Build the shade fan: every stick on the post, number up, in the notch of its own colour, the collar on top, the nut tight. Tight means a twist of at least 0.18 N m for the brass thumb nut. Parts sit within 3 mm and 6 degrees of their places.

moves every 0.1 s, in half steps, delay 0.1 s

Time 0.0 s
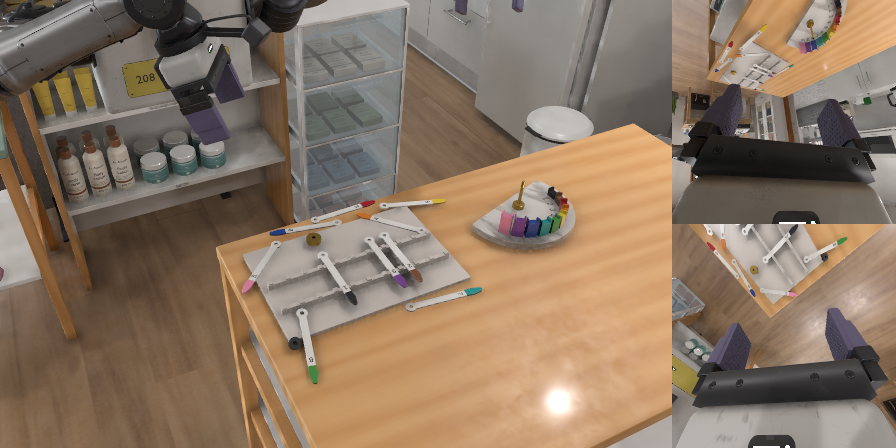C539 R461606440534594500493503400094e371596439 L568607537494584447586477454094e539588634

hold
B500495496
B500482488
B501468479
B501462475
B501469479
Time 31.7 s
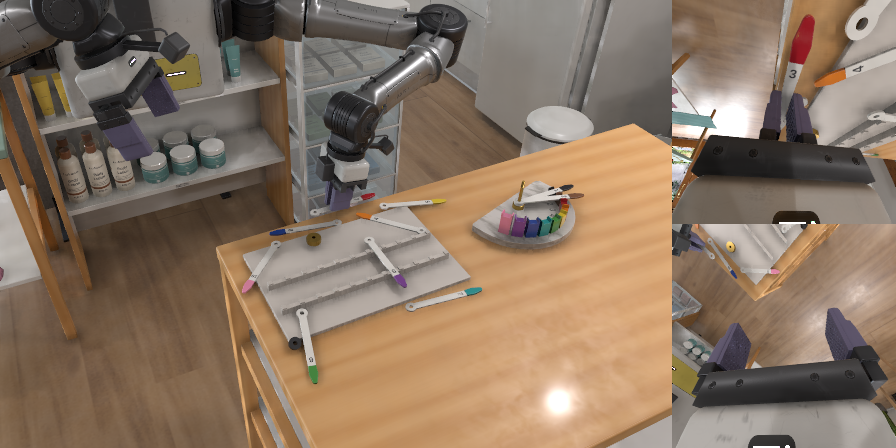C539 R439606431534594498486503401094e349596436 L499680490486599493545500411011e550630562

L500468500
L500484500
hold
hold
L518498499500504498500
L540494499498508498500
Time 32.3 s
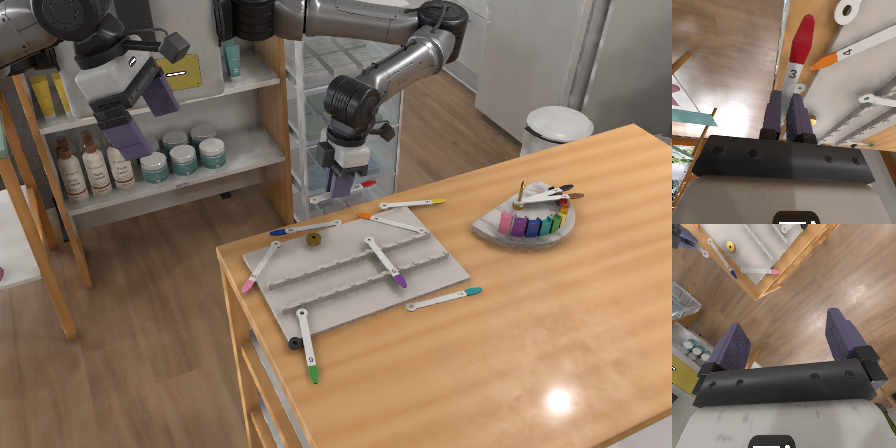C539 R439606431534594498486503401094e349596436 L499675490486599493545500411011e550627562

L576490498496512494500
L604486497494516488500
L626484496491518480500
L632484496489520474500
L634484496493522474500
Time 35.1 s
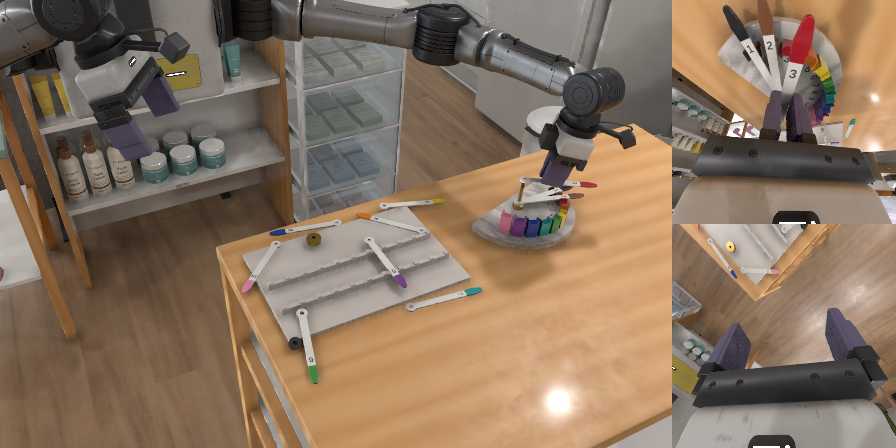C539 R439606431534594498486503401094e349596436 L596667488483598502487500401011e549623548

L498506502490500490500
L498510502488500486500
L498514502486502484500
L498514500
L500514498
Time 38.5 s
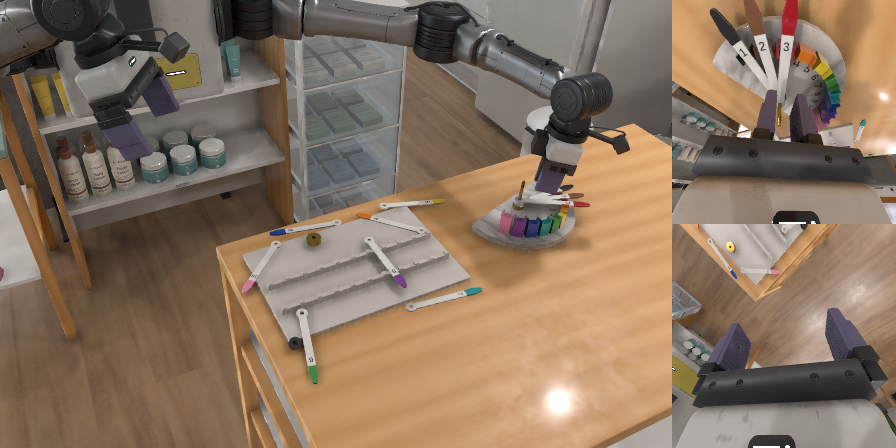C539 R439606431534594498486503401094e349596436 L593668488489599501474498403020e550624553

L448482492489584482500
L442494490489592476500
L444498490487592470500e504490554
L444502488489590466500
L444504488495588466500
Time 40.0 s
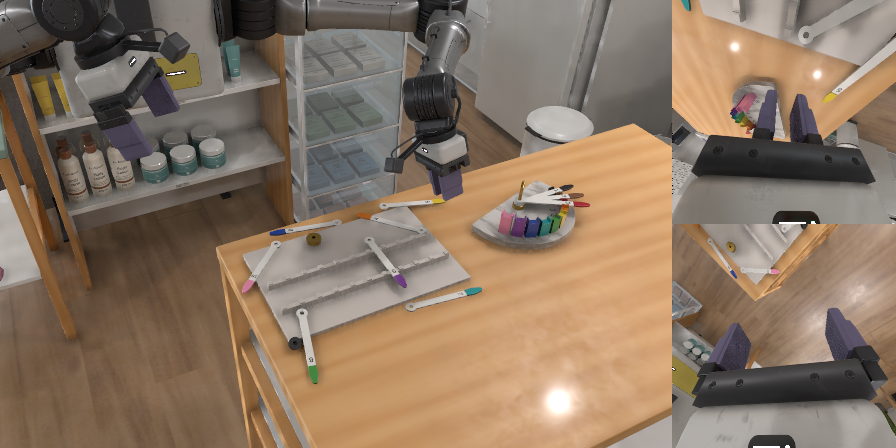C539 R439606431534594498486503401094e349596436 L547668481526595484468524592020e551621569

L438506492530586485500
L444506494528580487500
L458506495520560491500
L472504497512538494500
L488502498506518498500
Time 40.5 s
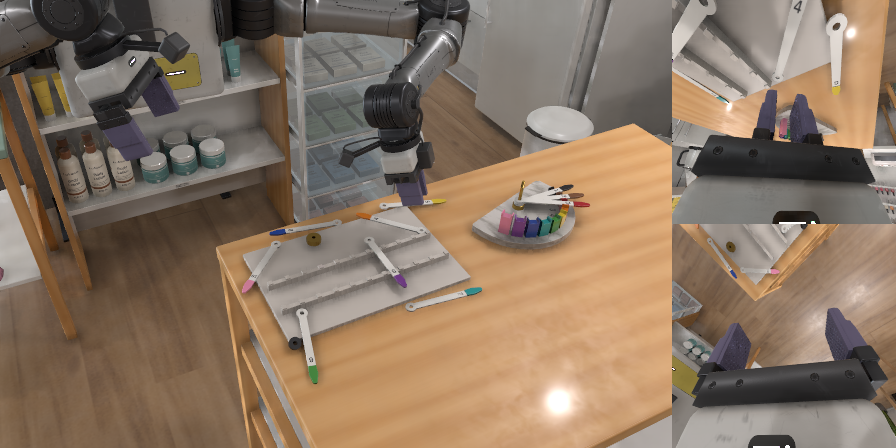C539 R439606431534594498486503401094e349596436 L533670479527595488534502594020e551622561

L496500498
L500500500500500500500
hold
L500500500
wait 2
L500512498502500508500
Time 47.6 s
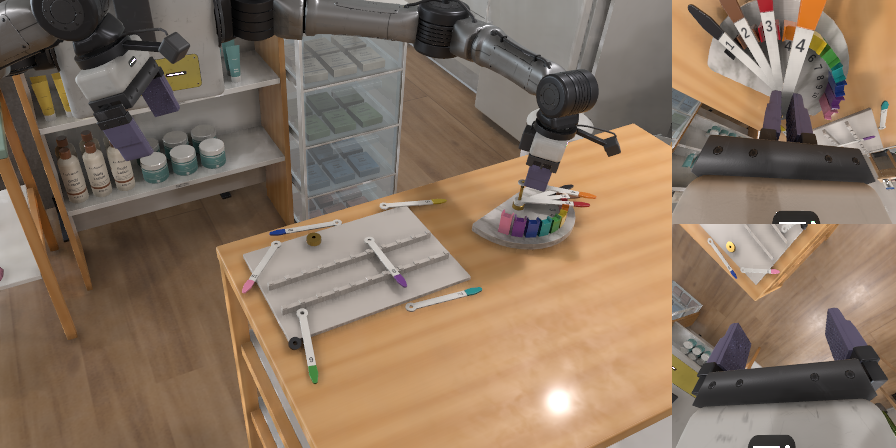C539 R439606431534594498486503401094e349596436 L589669488493600498459495409011e551623559

L500516500
L498514498502500502500
L500508498504500502500
hold
L500502500502500500500
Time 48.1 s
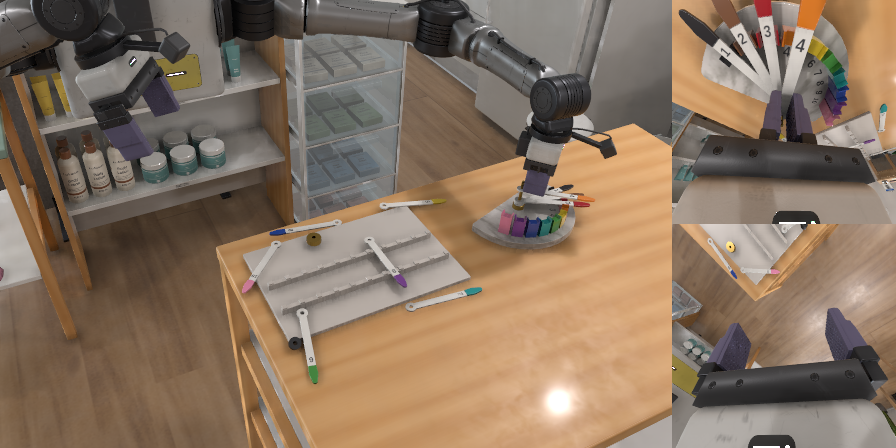C539 R439606431534594498486503401094e349596436 L589672488494600494459492409011e551624561

hold
hold
L500502500502500502500
L500506500506500504500
L500512498510500504500
L500518498512500506500
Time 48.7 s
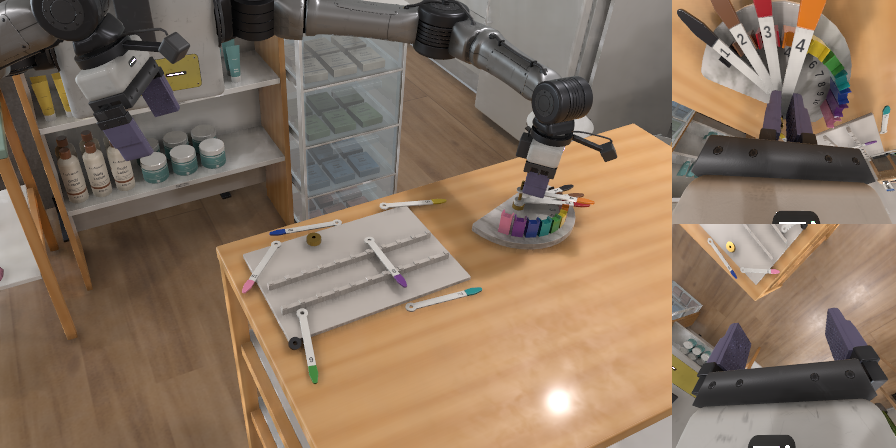C539 R439606431534594498486503401094e349596436 L589672488493600496459494409011e551625559

L500520500510500506500
L498520500506498504500e499500482
L500516500504500502500
L500510500502500502515
L500506500500500500509
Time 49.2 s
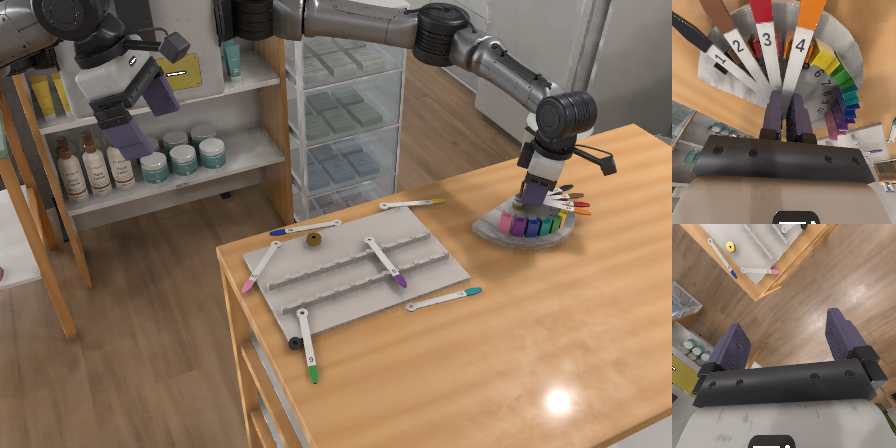C539 R439606431534594498486503401094e349596436 L589677488489599505460500409011e550625554

hold
hold
hold
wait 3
L500490500500500500504
L500480500
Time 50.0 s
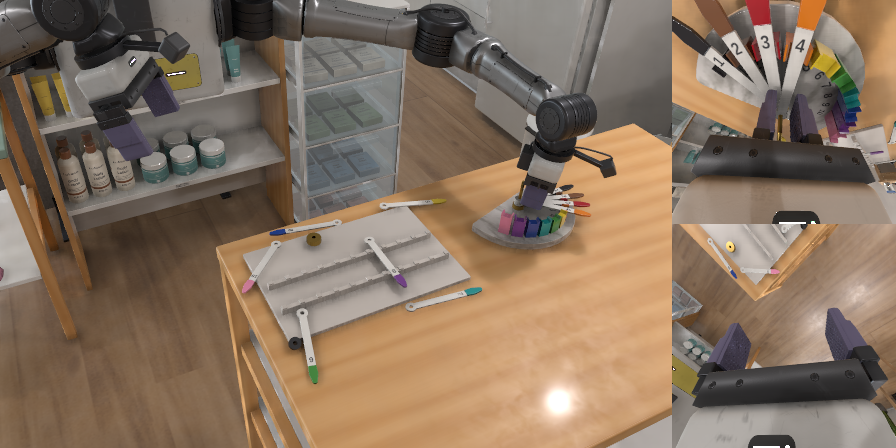C539 R439606431534594498486503401094e349596436 L589678488489599505460500409020e550626554

L500462500
L498452500
L490446500500496500500
L474452503502492500500
L442470508500480502500
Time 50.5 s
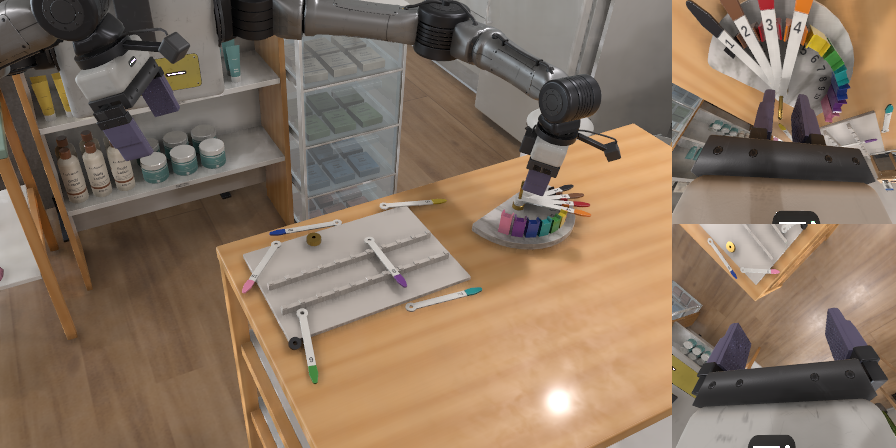C539 R439606431534594498486503401094e349596436 L589669488489599504460500408024e550623555

L410490511500470504500
L386508514498462506500
L372516514496458508500
L368520514496456510500
L368520514496456510500
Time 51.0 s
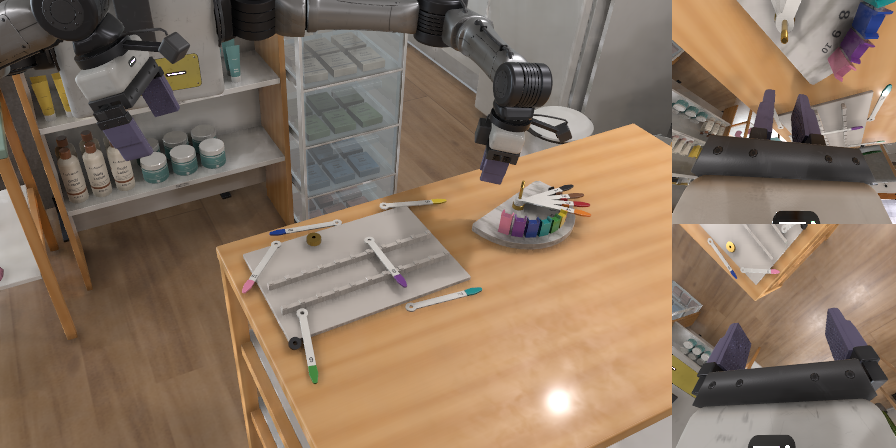C539 R439606431534594498486503401094e349596436 L565666490486599500487498401024e551622570

L372520514498458510500
L382518514500462510500e499492526
L410514511502472508500
L442508506502482504500
L472506503500490502500
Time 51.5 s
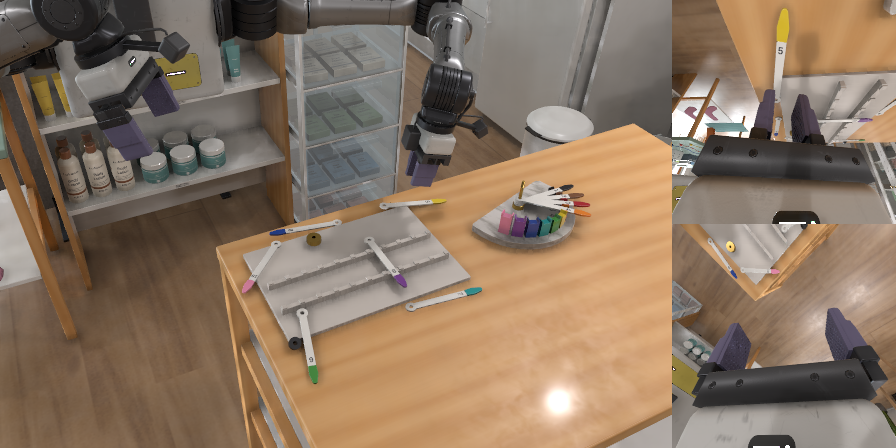C539 R439606431534594498486503401094e349596436 L535670494481598493521498402024e551621578

L490502500
hold
hold
hold
L494510498
L488524498
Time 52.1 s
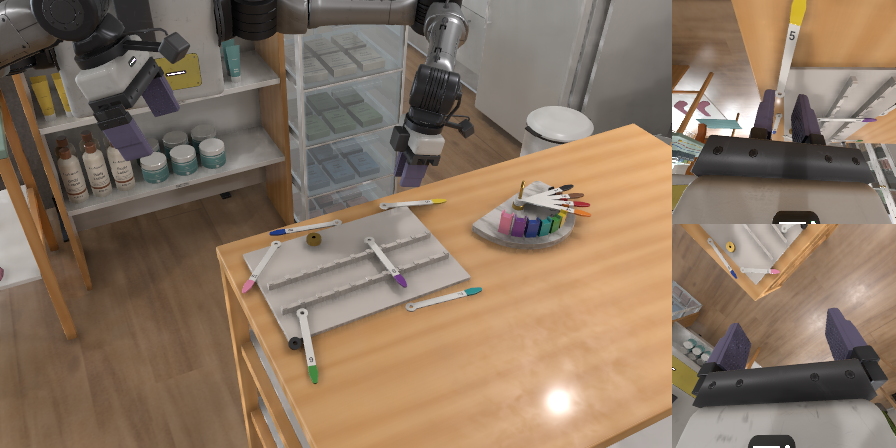C539 R439606431534594498486503401094e349596436 L531671494480598493525498403024e550621579

L482542497
L480552497
L484548496
L492538498
L498524498
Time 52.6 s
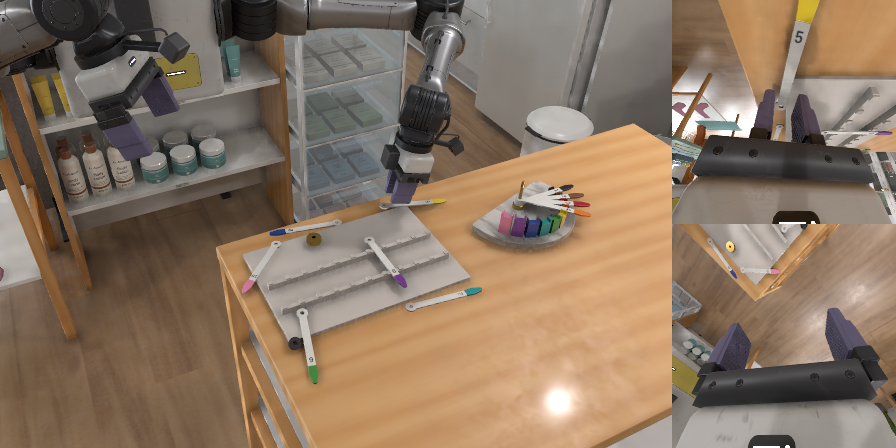C539 R439606431534594498486503401094e349596436 L527681494480598493525498403024e551624577

L498512500
L500504500
L500502500
L500500500500500500476
L500500500
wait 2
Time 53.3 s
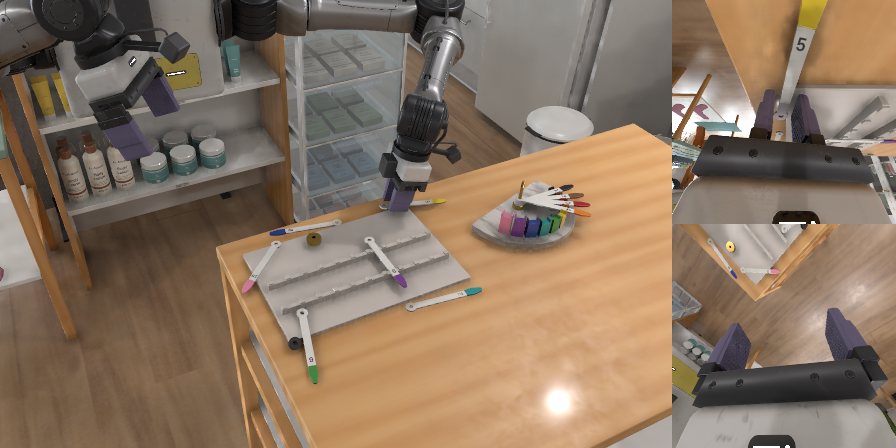C539 R439606431534594498486503401094e349596436 L526684493480598493525498403024e551625576

hold
hold
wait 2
L500498500
L500490500
L500478500
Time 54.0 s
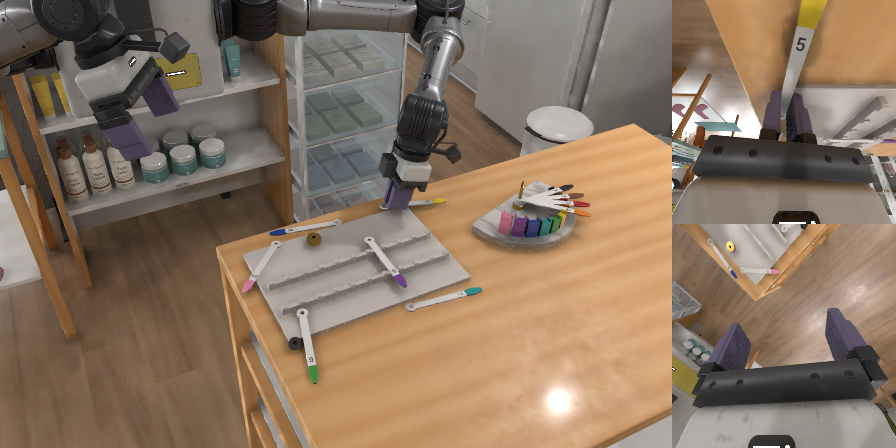C539 R439606431534594498486503401094e349596436 L526684493480598493525498403011e551625576

L500460500
L500448500
L500452500
L500468500
L500484500
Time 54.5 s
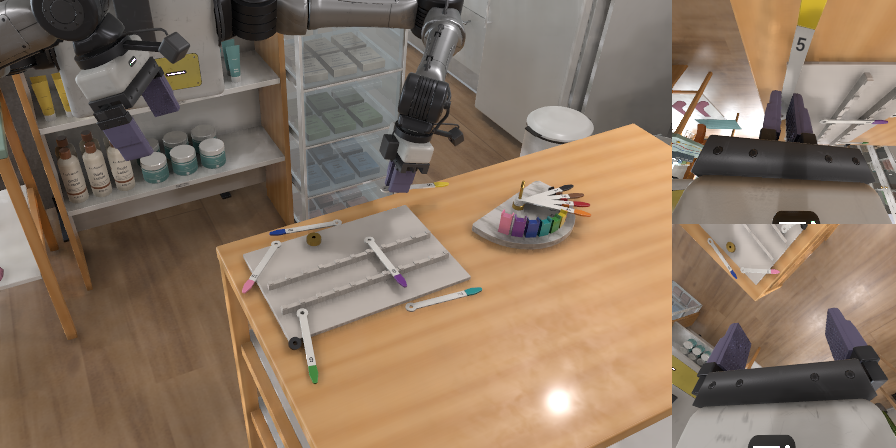C539 R439606431534594498486503401094e349596436 L526674493480598492525498403011e551623577

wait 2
L500500500
L502498500
L516494498500506500500
L534490495498514498500
L562480492498528496500
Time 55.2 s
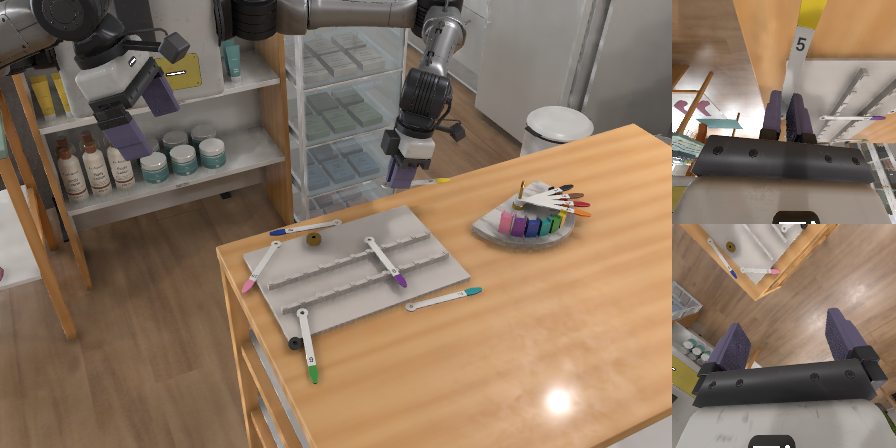C539 R439606431534594498486503401094e349596436 L527672493480598493525498403011e551622577

L590470489498538494500
L610466487500546494500
L618470486502552492500
L620480488504554490500e503496456
L622486486504554492500e500496448
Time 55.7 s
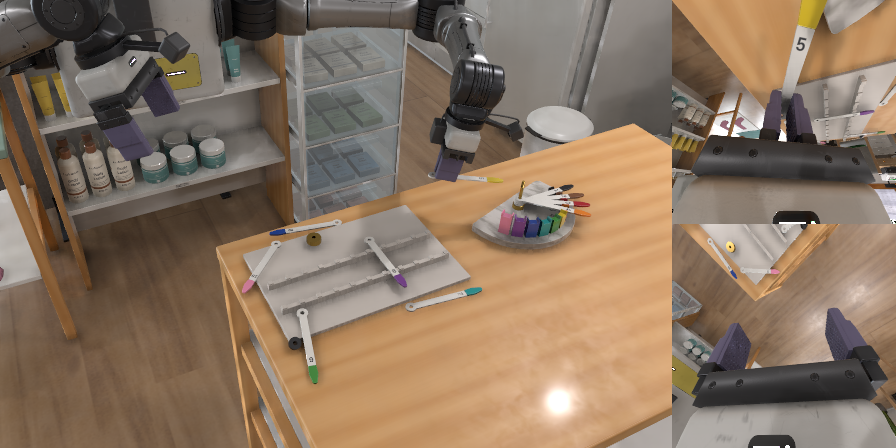C539 R439606431534594498486503401094e349596436 L548666491482598498493496400011e551622572

L626492486504556492500e500496436
L622496486502554494500
L604500489502546496500
L580506492500536498500
L548514493500522498500
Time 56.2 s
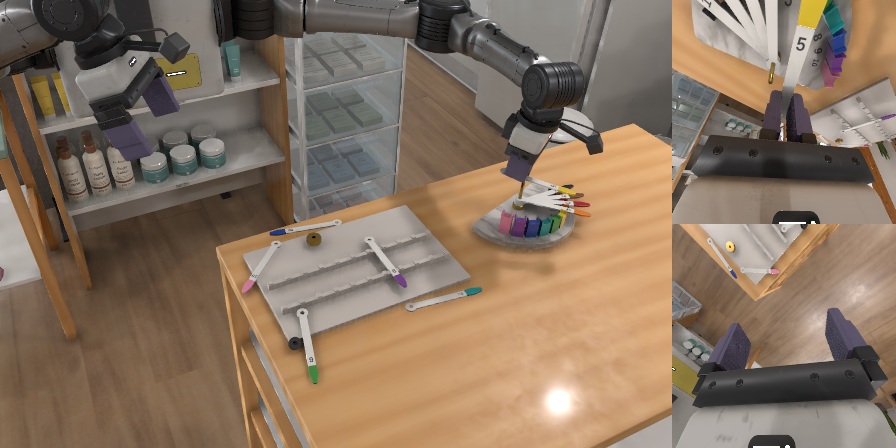C539 R439606431534594498486503401094e349596436 L582663487488599507444500417011e550621557

L524520497500510498500
L508518498
L502514500
L500508500
hold
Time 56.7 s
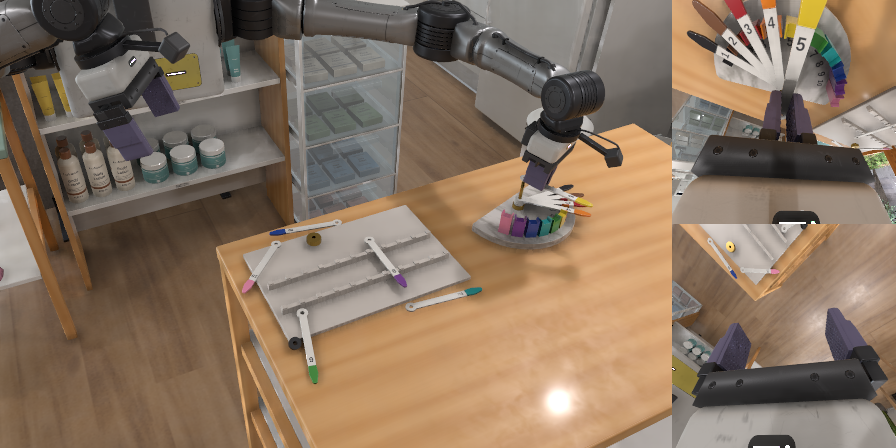C539 R439606431534594498486503401094e349596436 L588666486489599509436500423011e550622551

L500502500
hold
hold
hold
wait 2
L500502500500500498500
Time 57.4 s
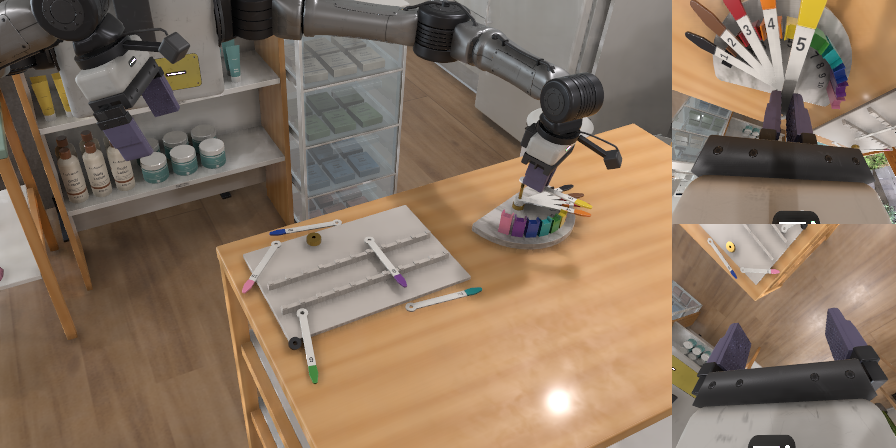C539 R439606431534594498486503401094e349596436 L588667486490599509436500423011e550623552

L500506500500500492500
L498510502500502486500
L498514500497500480500
L498518500497500480500
L498516500500500488500
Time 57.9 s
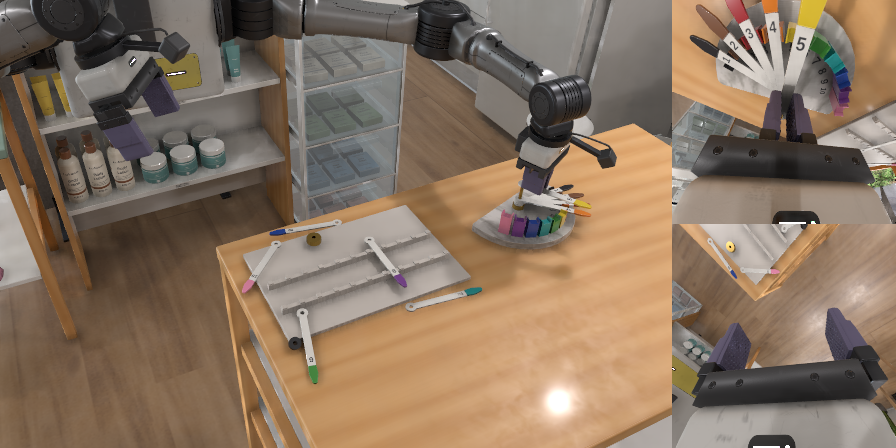C539 R439606431534594498486503401094e349596436 L588669486501600508436507423011e550623555

L500516500
L500512500498500502500
L500508500498500504500
hold
hold
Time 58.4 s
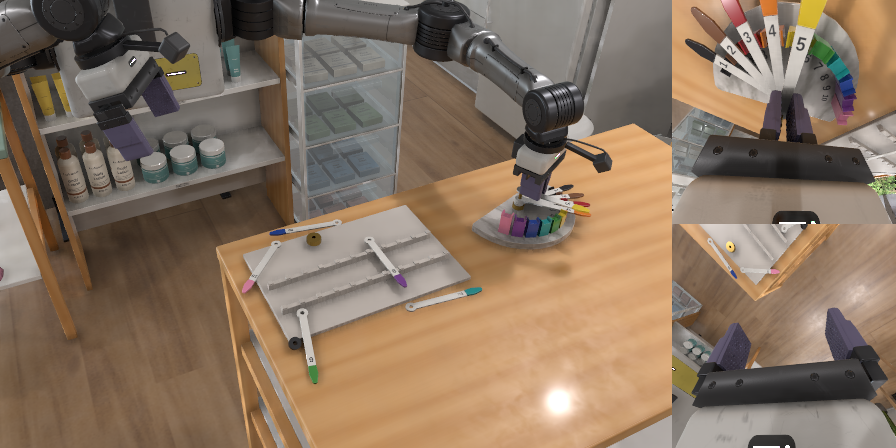C539 R439606431534594498486503401094e349596436 L588672487503600507436507423011e550624556

hold
L500504498500500506500
L500508498500500510500
L500516500500500514500
L500522500500500514500
L500522500500500510500
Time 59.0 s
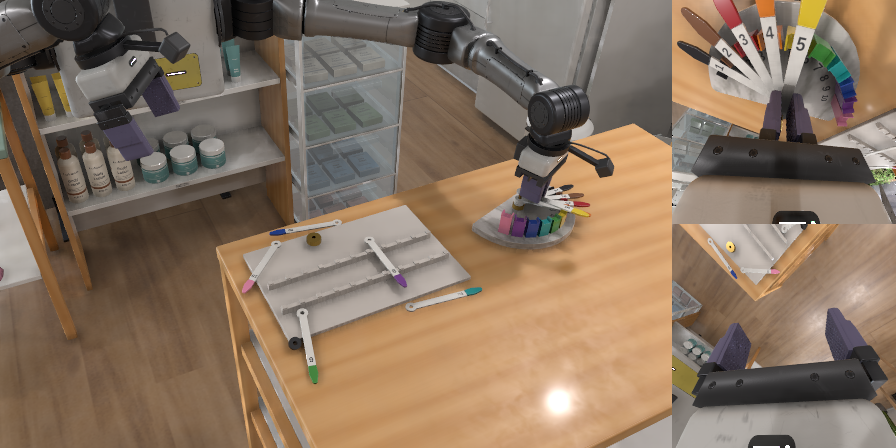C539 R439606431534594498486503401094e349596436 L588674486496600507436503423011e550625554

L500514500500500506514
L500506500500500502509
hold
hold
hold
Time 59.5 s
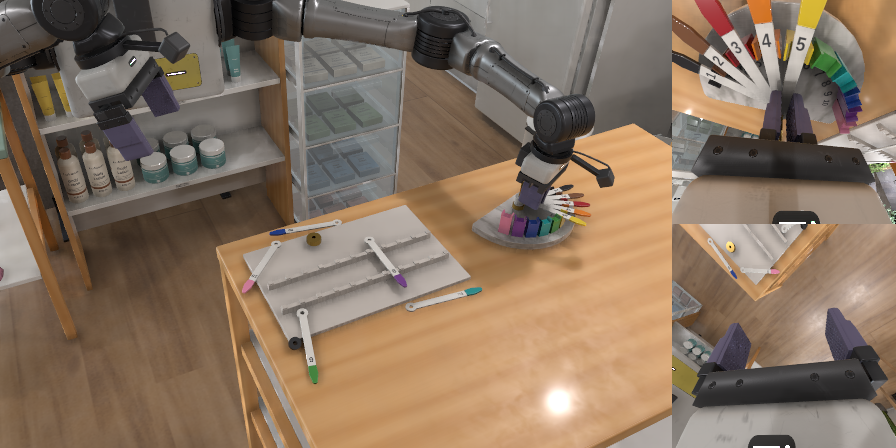C539 R439606431534594498486503401094e349596436 L588677486491599508436500423011e549626552

hold
hold
hold
L500494500500500500504
L500482500
L500464500
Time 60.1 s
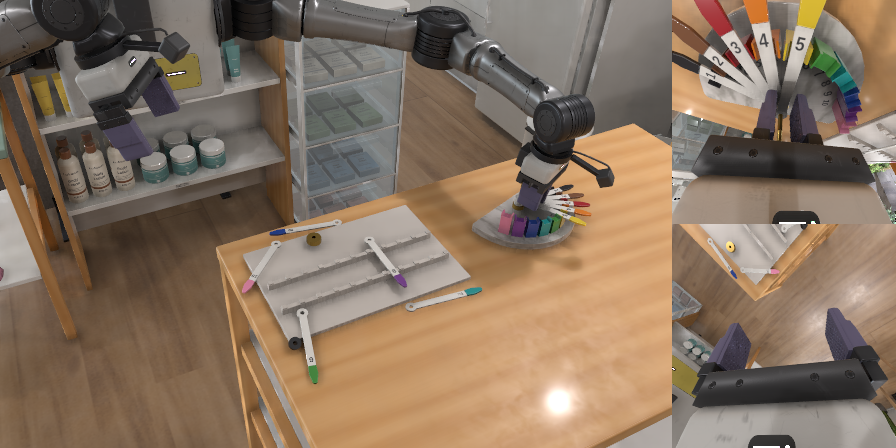C539 R439606431534594498486503401094e349596436 L588677486491599508436500423020e549626552

L498450498
L492448492500502500500e500478502
L477454483498504498500e502480500
L453470465496510496500e500488502
L428488446492514492500e500496498
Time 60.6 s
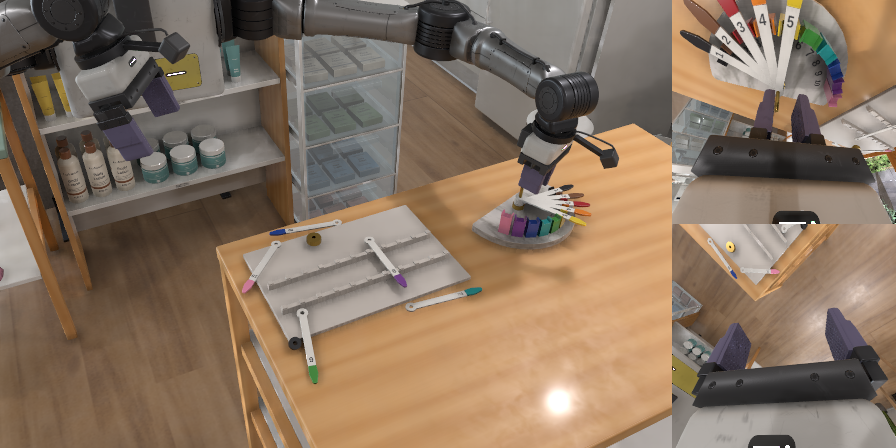C539 R439606431534594498486503401094e349596436 L587667485492599507435500424024e550622553

L412500431488518486500
L404506423481520481500
L399508419475520477500
L397508417473520477500
L399508419473520479500
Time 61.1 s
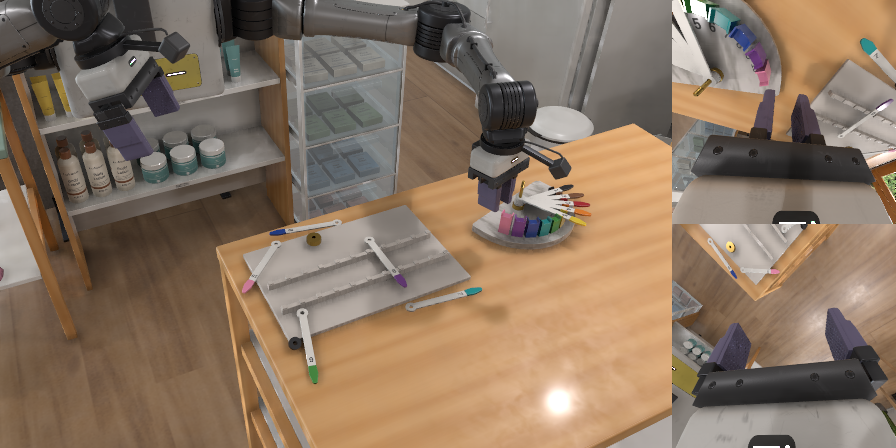C539 R439606431534594498486503401094e349596436 L564665467507600494424501435024e550623551

L399508419477520481500e489508454
L398508421486520488500e484506440
L396508421496520498500e476508421
L394510425510520506500e465508405
L392506427522520513500e453500391
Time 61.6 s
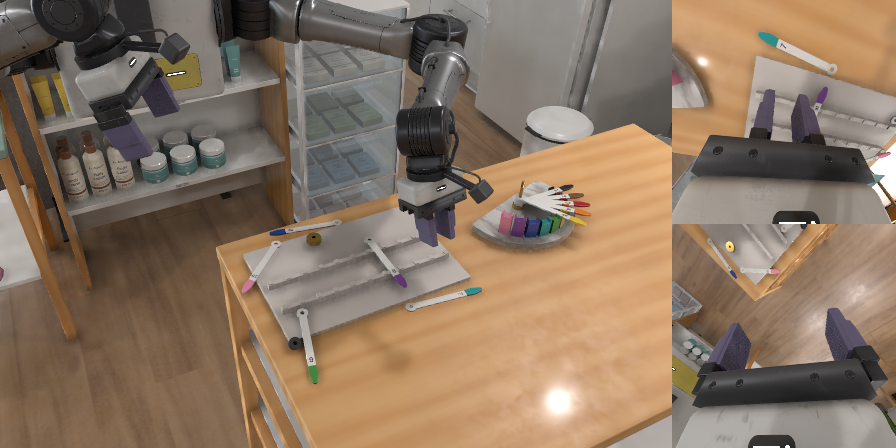C539 R439606431534594498486503401094e349596436 L540667448517596476414503449024e546626537

L392508429533522517500
L392510433539520519500
L390508431539520519500
L392506431537520517500
L396508433528520513500
